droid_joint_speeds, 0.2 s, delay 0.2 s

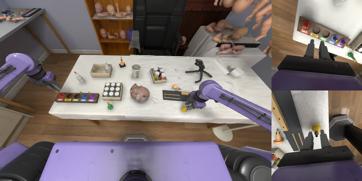R joints 104 94 61 131 -72 -95 -22, 352 -356 77, 0 0 -100, -100 1 0, 26. L joints 135 88 45 98 -54 -108 -125, 444 510 163, 1 0 -100, 18 -98 0, 20. Torso joints 699. Base. Head 0 58. Camera 119 0 651, 53 0 -85, 0 -100 0

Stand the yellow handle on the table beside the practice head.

[0.00, 0.00, 0.00, 0.01, 0.00, -0.01, 0.02, 1.00, 0.00, -0.23, -0.08, 0.71, -0.05, 0.27, 1.93, 0.78, 0.000, 0.000, 0.000, 0.00, 0.00, 0.00]
